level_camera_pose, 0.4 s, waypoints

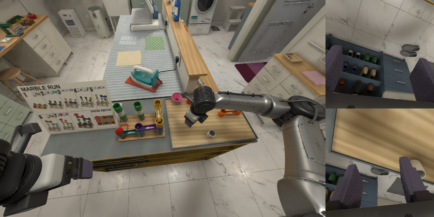R 151 493 245, 0 100 1, 77 0 63, 52. L -238 315 0, 0 100 0, 95 0 31, 94. Base. Head -18 57. Camera 654, 0 84 54, 100 0 0
R538623311500600501577500563052 L440579250500600500595500531094 B500500500 E500500

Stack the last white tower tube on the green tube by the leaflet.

R571637303500600500542500591052
